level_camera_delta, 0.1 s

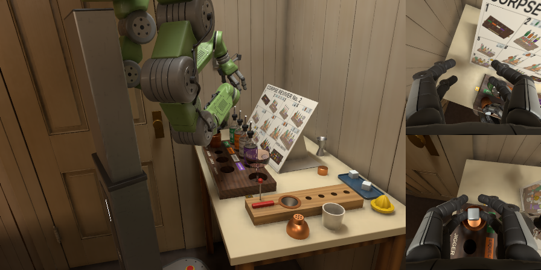R 17 400 1129, -22 70 68, 95 -1 32, 17, tips 19 -17 146, 18 17 146, -18 18 147, -18 -18 147. L 145 263 1266, 38 91 20, 47 0 -88, 65, tips 18 40 147, 18 -41 147, -18 -40 147, -18 40 147. Base. Camera 529, -3 36 93, 100 7 0

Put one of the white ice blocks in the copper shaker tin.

R500500500500500500499t500500500i500500500m500487495r500513496 L500500500500500500499i500500500m500500500r500500500 B500500500
